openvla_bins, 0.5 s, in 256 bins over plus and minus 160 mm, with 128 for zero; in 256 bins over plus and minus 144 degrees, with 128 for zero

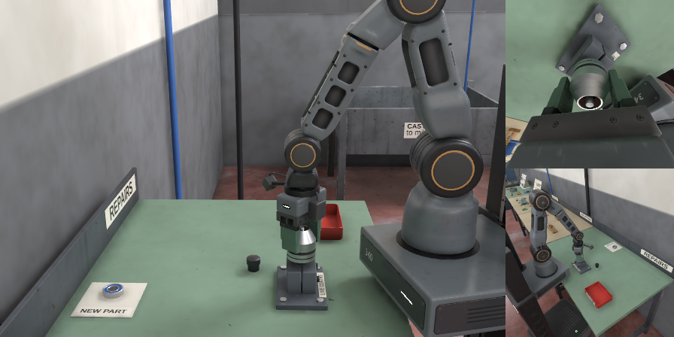R 98 143 1130, 2 95 32, 67 -25 71, 58. Base. Camera 603, -1 -95 -31

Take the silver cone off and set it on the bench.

128 106 121 128 128 128 129 128 128 128
